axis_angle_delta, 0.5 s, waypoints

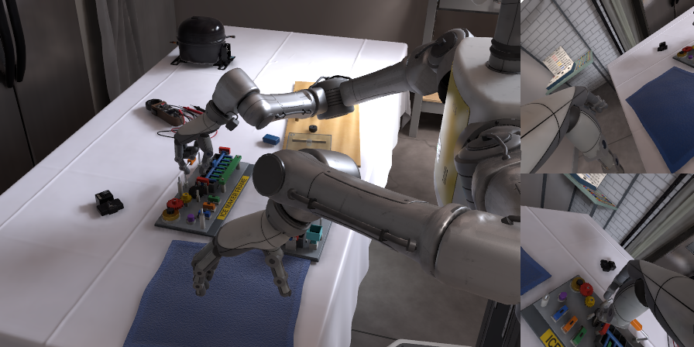R 672 -158 114, 0 0 -100, 99 11 0, 10, tips 15 32 135, 16 69 136, 7 47 80, -11 44 71. L 453 359 256, 0 0 -100, -100 0 0, 104, tips 9 10 133, 25 -112 135, 6 -113 135, -11 -113 131. Base. Camera 327 1006 875, 13 -83 -54, -99 -15 -1

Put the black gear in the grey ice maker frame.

right position: 4.7 -1.9 0.0; thumb: 0.0 0.0 0.0; index: 0.0 0.1 0.0; middle: 0.0 0.0 0.0; ring: 0.0 0.0 0.0
base: 0.0 0.0 0.0
